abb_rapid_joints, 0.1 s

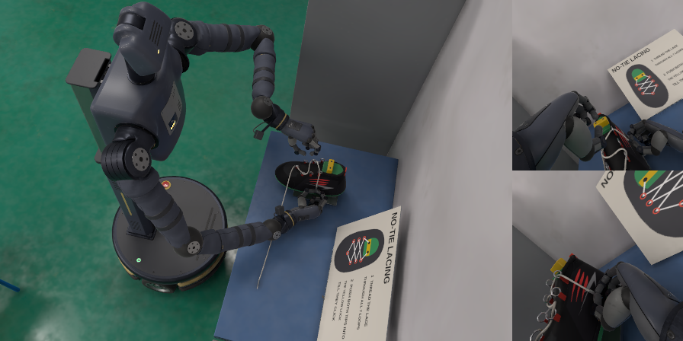R joints 31 18 -59 60 11 25 110, 600 25 69, 10 99 -6, 99 -10 8, 0, tips 18 38 105, 19 53 108, 7 44 66, -10 40 59, -21 40 53. L joints 58 40 -78 124 3 -71 84, 546 57 226, 45 -21 -87, -88 7 -47, 4, tips 17 -33 107, 18 -62 108, 6 -43 74, -10 -40 66, -21 -39 59. Torso joints 759. Base. Camera 519 -818 1637, -8 48 -87, 97 23 4
T_ROB_R: MoveAbsJ [30.9,18.5,-58.7,59.9,10.7,24.5,110.1], vmax, fine, tool0;
T_ROB_R: g_MoveTo 0.0;
T_ROB_R: Set_thumb [17.8,37.8,105.5];
T_ROB_R: Set_index [18.9,53.0,108.1];
T_ROB_R: Set_middle [6.8,44.0,66.3];
T_ROB_R: Set_ring [-9.5,40.2,59.0];
T_ROB_R: Set_little [-21.2,39.9,53.1];
T_ROB_L: MoveAbsJ [58.4,39.9,-78.2,123.7,3.0,-71.1,84.3], vmax, fine, tool0;
T_ROB_L: g_MoveTo 4.2;
T_ROB_L: Set_thumb [17.3,-33.3,106.5];
T_ROB_L: Set_index [17.8,-61.6,108.2];
T_ROB_L: Set_middle [6.3,-43.5,73.8];
T_ROB_L: Set_ring [-9.7,-40.3,65.8];
T_ROB_L: Set_little [-21.4,-38.9,59.4];
Set_torso [759.2];
Set_base [0.0,0.0,0.0];

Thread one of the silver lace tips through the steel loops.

T_ROB_R: MoveAbsJ [30.5,18.9,-58.3,60.7,10.7,24.1,109.7], vmax, fine, tool0;
T_ROB_R: g_MoveTo 0.4;
T_ROB_R: Set_thumb [18.6,42.1,103.4];
T_ROB_R: Set_index [19.9,47.7,105.1];
T_ROB_R: Set_middle [6.8,44.1,63.3];
T_ROB_R: Set_ring [-9.6,41.1,57.3];
T_ROB_R: Set_little [-21.1,40.8,51.8];
T_ROB_L: Set_thumb [17.3,-33.4,106.5];
T_ROB_L: Set_index [17.5,-61.4,108.1];
T_ROB_L: Set_middle [6.2,-43.7,74.0];
T_ROB_L: Set_ring [-9.7,-40.3,65.9];
T_ROB_L: Set_little [-21.5,-38.8,58.8];
